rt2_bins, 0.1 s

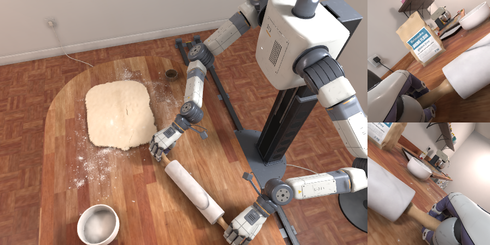R 638 198 14, 40 19 -90, 81 37 44, 0, tips 15 42 121, 21 55 125, 4 48 121, -12 53 119, -30 51 108. L 476 548 13, 40 19 -90, -81 -38 -45, 0, tips 16 -41 120, 21 -55 125, 5 -49 122, -12 -55 120, -29 -52 110. Camera 674 707 949, -15 -56 -81, -96 27 -1

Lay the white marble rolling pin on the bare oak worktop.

0 128 128 128 128 128 128 210 128 124 129 128 131 128 128 133 129 128 131 128 129 134 128 128 128 128 128 128 128 211 128 132 129 128 125 129 128 123 129 128 126 128 128 123 128
